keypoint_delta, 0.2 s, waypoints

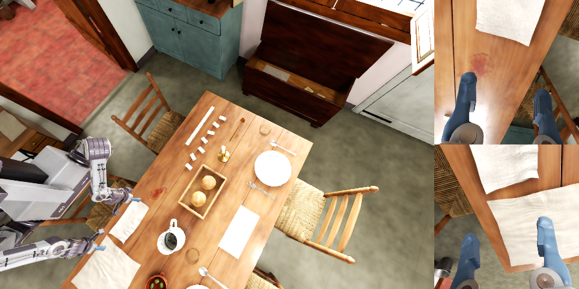R -671 1030 -165, -4 100 -7, 85 0 -53, 72. L -522 1030 73, 5 100 8, -85 0 53, 72. Base. Camera 1927, -4 94 34, 100 5 0

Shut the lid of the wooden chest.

R515469477499499500499501500 L526469496
